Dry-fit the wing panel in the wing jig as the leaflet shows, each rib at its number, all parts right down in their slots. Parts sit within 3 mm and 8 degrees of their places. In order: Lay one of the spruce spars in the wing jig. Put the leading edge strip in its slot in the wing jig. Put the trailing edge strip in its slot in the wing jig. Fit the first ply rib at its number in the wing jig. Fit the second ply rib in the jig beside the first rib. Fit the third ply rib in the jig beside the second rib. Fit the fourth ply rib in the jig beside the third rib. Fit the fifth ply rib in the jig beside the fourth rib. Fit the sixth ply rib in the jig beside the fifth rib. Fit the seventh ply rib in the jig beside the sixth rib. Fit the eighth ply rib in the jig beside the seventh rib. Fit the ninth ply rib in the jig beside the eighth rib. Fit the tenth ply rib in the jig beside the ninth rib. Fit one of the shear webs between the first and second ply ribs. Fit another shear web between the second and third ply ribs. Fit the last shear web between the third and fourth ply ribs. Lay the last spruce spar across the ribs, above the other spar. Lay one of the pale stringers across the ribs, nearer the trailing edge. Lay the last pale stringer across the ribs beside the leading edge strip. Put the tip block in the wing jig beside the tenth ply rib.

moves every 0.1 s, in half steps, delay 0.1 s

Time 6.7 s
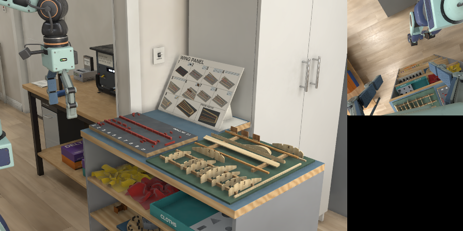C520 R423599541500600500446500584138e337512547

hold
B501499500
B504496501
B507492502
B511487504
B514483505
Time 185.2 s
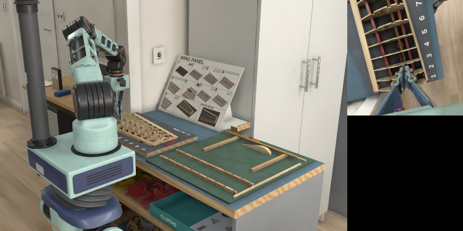C520 R438663714500600500425500434002e419560635

R500512500
hold
hold
hold
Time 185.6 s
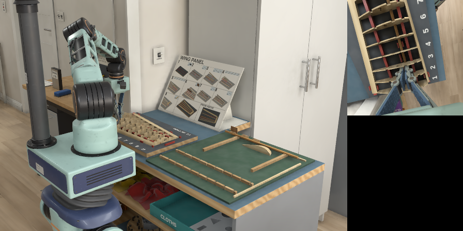C520 R438664714500600500425500434002e419561635

hold
hold
R500500500500500500514
R500500500500500500506
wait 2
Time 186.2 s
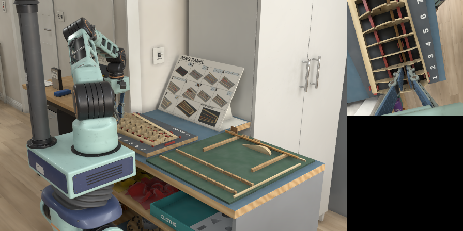C520 R438664714500600500425500434012e419561635

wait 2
R500490500
R500476500
R500454500
R505440498
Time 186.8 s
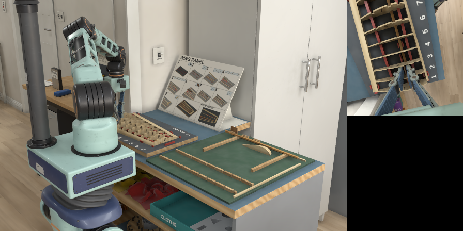C520 R438661714500600500425500434012e419558634

R531442479
R563458458501500498509e512450474
R582476449e518454475
R587490449e528464482
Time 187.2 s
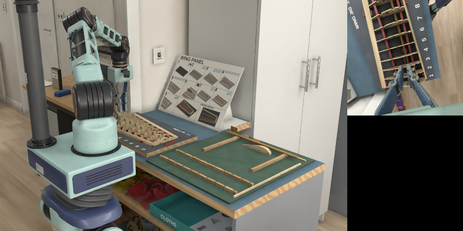C520 R447649708500600501425501434019e422547629

R595498455501500498500e535472490
R597500460e538480493
R597500465e540488498
R600500468501500498500
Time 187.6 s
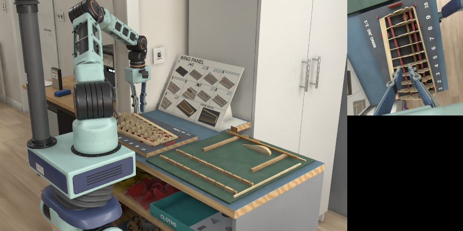C520 R468649699501600502425502434021e431542627

R601500471
R601500475501500498500
R600500482
R601500484502500496500
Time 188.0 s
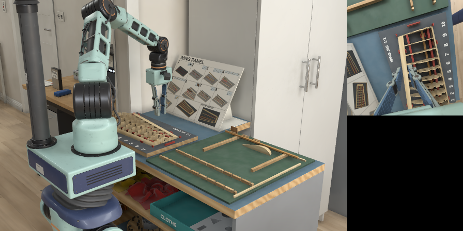C520 R494649692502600503425503434021e443542628

R602500487e551518510
R604500488e554524511
R602502493503502499500e559528509
R603500496
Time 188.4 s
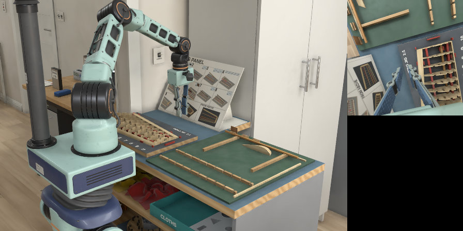C520 R514649690503600504425505434021e456547630

R605500497502500496500
R604502499
R602502502503500499500
R604504503503500499500
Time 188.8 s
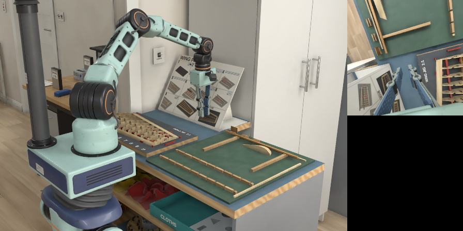C520 R540649690504600505425506434021e473557631

R605508506503500497500
R598516507
R578528507
R555540505
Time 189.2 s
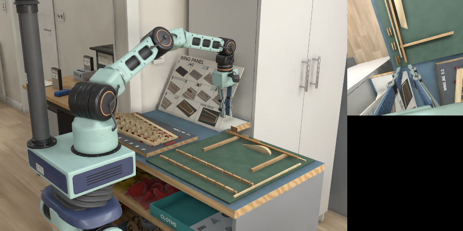C520 R561652691505600505425507434021e493577627

R526538505
R507526503
R500512504
R501504503
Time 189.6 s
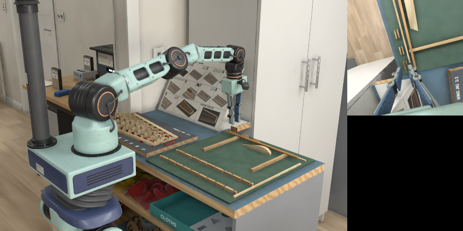C520 R564658691505600506425508434021e498585626

hold
hold
hold
hold
R499510502
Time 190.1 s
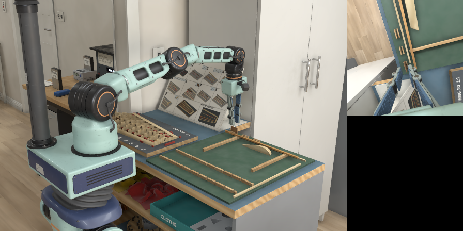C520 R564659691505600506425508434021e498585626

R499522502
R500532500
R500534500
R500526500
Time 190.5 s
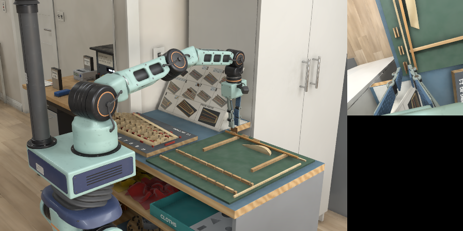C520 R564665692505600506425508434021e498588626

R500514500
hold
R499502502
hold
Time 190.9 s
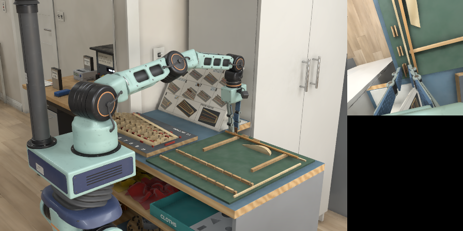C520 R564667692505600506425508434021e498588626

R500502500500502500479
hold
R500500500
hold
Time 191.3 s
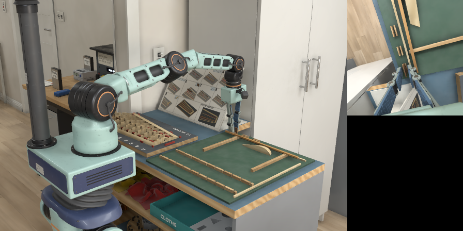C520 R564667692505600506424508435010e498588626

hold
hold
R500490500
R500474500
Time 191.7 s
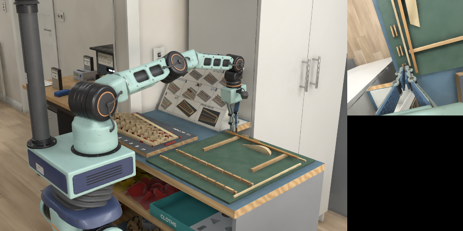C520 R564667692505600506424508435002e498588626

R500456500
R500438500
R500440500
R501456498
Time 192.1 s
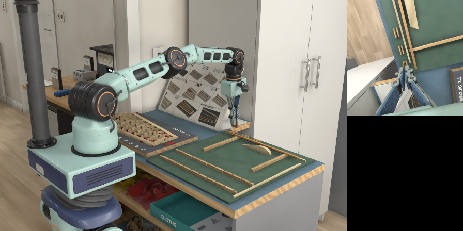C520 R564654692506600507425509435002e498583625

R499480497
R500492500
hold
hold
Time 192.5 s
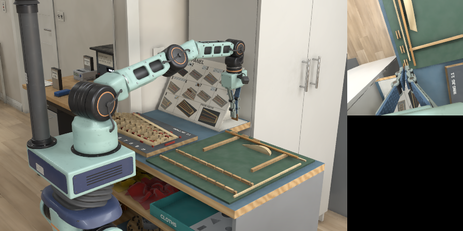C520 R564651692506600506425508435002e499583625

hold
hold
R489490500
R475480497500502500500
